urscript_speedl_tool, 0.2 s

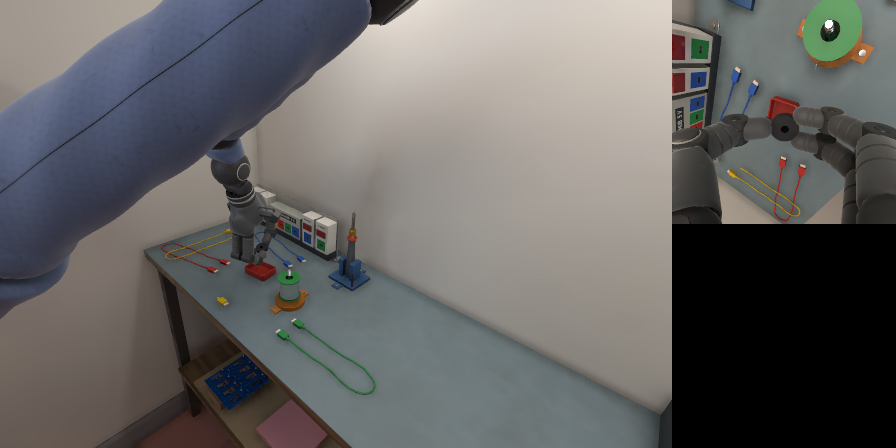R -169 463 762, 13 93 34, -38 36 -85, 20, tips 0 -24 158, 15 19 160, -15 18 160. Base. Camera 1354, 2 45 89, 100 -4 0

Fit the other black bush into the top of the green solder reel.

speedl(in_tool([0.199, 0.060, -0.070, -0.79, 0.06, -0.18]), a=5)
rq_move(247)
set_thumb([0.000, 0.000, 0.000])
set_index([0.000, 0.000, 0.000])
set_middle([0.000, 0.000, 0.000])
set_base([0.000, 0.000, 0.00])
